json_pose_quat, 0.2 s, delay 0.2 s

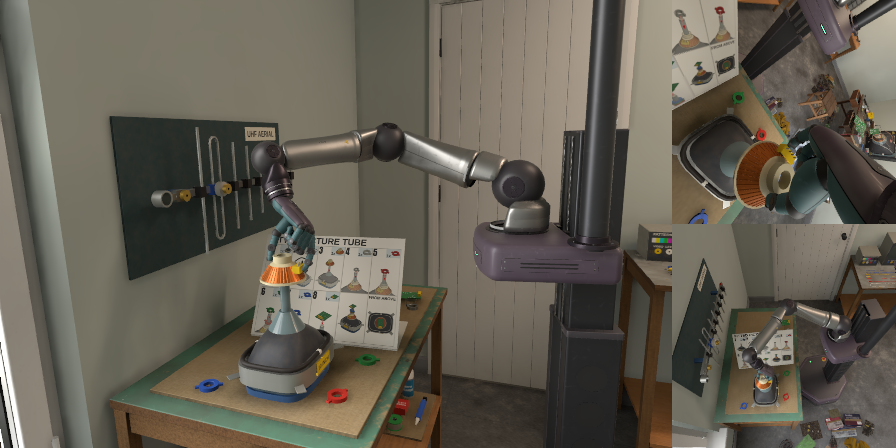R 569 199 291, 27 31 -91, -96 3 -27, 45, tips 14 8 124, 13 90 125, 7 45 62, -10 43 56, -22 42 51. Base. Camera 243 1130 552, 22 -96 -18, -98 -22 -3
{"arm": {"position": [0.569, 0.199, 0.291], "rotation": [0.211, -0.695, 0.687, 0.014], "gripper": 0.045, "thumb": [0.014, 0.008, 0.124], "index": [0.013, 0.090, 0.125], "middle": [0.007, 0.045, 0.062], "ring": [-0.010, 0.043, 0.056], "little": [-0.022, 0.042, 0.051]}, "base": [0.000, 0.000, 0.000]}

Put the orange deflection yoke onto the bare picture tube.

{"arm": {"position": [0.570, 0.199, 0.259], "gripper": 0.030, "thumb": [0.016, 0.051, 0.114], "index": [0.019, 0.046, 0.117], "ring": [-0.011, 0.043, 0.055], "little": [-0.021, 0.041, 0.051]}}
